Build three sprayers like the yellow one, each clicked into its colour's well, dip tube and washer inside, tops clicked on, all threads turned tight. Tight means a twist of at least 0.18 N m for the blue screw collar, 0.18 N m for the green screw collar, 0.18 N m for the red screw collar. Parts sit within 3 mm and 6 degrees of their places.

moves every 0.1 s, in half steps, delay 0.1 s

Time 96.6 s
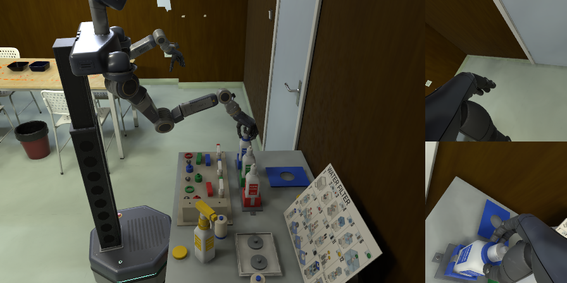C532 R540706585499600497598500481037t515520624i524572625m506573626r490542561l478540555e441679575 L444671733500600500441500419096t515512623i521394624m504394625r487393622l472396602e357652703

Rt500497500i500504500m500504500
Rt500496500i500504500m500504500
Rt500497500r500500502l500500502
R498494497
R498478497i500501500
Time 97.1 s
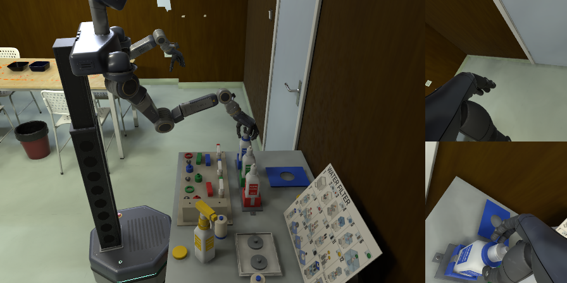C532 R540706585499600497598500481046t515516624i524577625m506578626r490542562l478540556e441679575 L444671733500600500441500419096t515512623i521394624m504394625r487393622l472396602e357652703

R499460498r500500502l500500502
R499450498
R498448497500502500500r499500502
R494448495500508500500
R487452489500514500500r500499501l501499501
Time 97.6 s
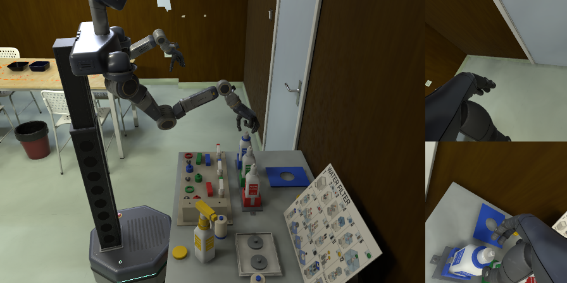C532 R539694585499600497598500480047t515516624i524578625m506578626r490542564l478540558e444676577 L444671733500600500441500419096t515512623i521394624m504394625r487393622l472396602e357652703

R473476480500518500500
R459502471502520499500r500499501
R442526458502522499500
R431542449500526500500
R426548445500526500500
